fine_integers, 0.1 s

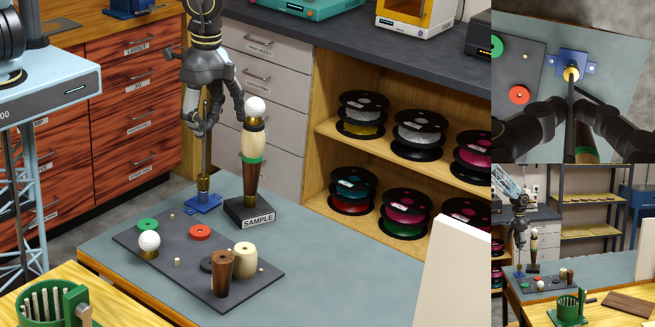R 592 151 1075, 0 0 -100, -11 99 0, 2, tips 0 -16 176, 30 94 176, 0 9 178, -30 94 176. Base. Camera 1508 -875 1760, -54 69 -49, 77 63 4
59244,15098,107523,1804,-31342,-39,186,0,-1625,17573,3034,9392,17597,0,891,17767,-3034,9392,17596,0,0,0

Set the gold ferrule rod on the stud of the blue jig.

59392,15136,107609,-4074,-31133,-43,0,0,-240,17016,3034,9399,17590,0,-1267,16684,-3034,9399,17590,-9,0,-2
